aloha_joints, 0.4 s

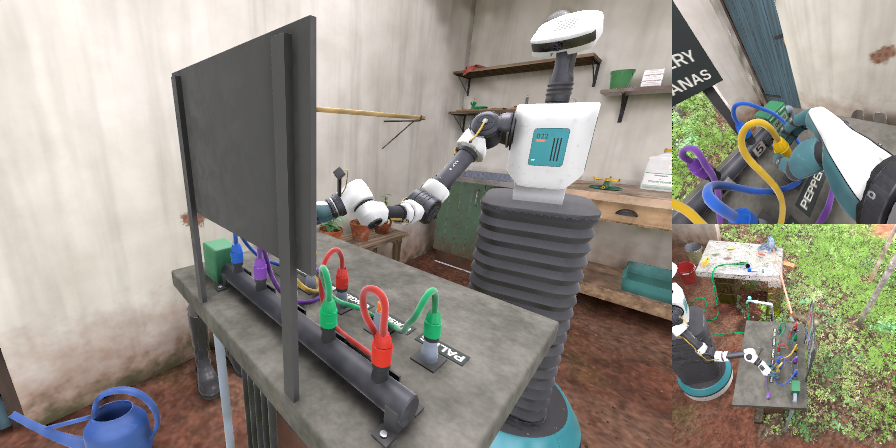R joints 31 25 71 -20 -47 110, 649 -528 104, 82 0 -58, 5 -100 8, 19, tips 15 33 123, 23 66 124, 6 68 125, -10 43 56, -22 41 51. Torso joints 337. Base. Camera 1198 -36 358, -81 -51 -29, -54 84 2
[0.539, 0.442, 1.235, -0.347, -0.829, 1.914, 0.20, 0.015, 0.033, 0.123, 0.023, 0.066, 0.124, 0.006, 0.068, 0.125, -0.010, 0.043, 0.056, -0.022, 0.041, 0.051, 0.337, 0.000, 0.000, 0.000]

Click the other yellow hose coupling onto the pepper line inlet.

[0.544, 0.442, 1.232, -0.323, -0.843, 1.899, 0.04, 0.015, 0.054, 0.114, 0.022, 0.057, 0.122, 0.006, 0.056, 0.120, -0.010, 0.042, 0.056, -0.021, 0.041, 0.052, 0.337, 0.000, 0.000, 0.000]
